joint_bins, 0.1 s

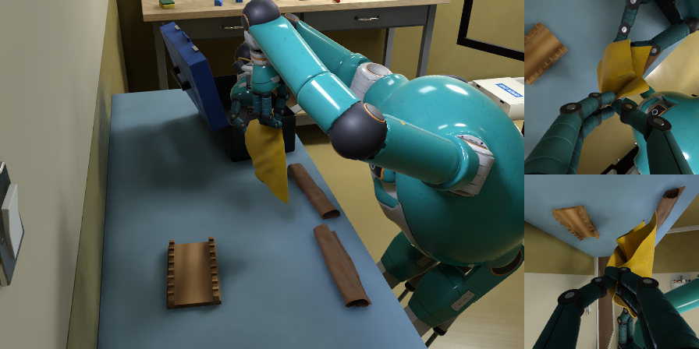R joints 129 88 -81 122 138 -33 -123, 476 -39 235, 17 86 -48, -98 19 -1, 0, tips 0 -4 145, 12 -1 146, -12 3 147. L joints 143 54 -66 86 -52 108 -62, 438 47 298, -15 -14 -98, -73 -65 20, 0, tips 0 9 144, 12 -3 146, -12 -3 145. Torso joints 336. Base. Camera 688 1076 788, -18 -84 -51, -98 21 0

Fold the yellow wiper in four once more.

132 127 131 122 129 115 131 0 128 128 128 128 128 128 128 128 128 128 128 128 129 128 128 128 0 128 128 128 128 128 128 128 128 128 128 128 128 128
